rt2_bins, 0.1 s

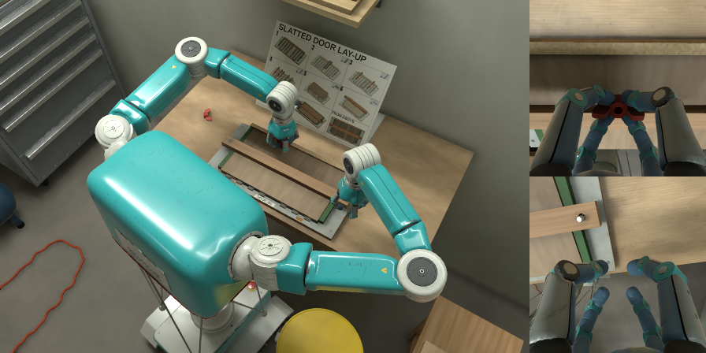R 357 -296 936, 0 0 -100, -71 -70 0, 32, tips 0 -23 123, 22 0 123, 0 23 123, -23 0 123. L 429 3 888, 1 0 -100, 81 -59 1, 13, tips 0 14 121, 14 0 120, 0 -12 120, -13 0 120. Base. Camera -226 -539 2005, 40 38 -84, 66 -75 -3

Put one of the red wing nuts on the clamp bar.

0 128 128 128 128 128 128 190 128 128 128 128 128 128 128 128 128 128 128 128 128 127 120 128 128 128 255 128 128 128 128 128 128 128 128 128 128 128 128 128 128 128
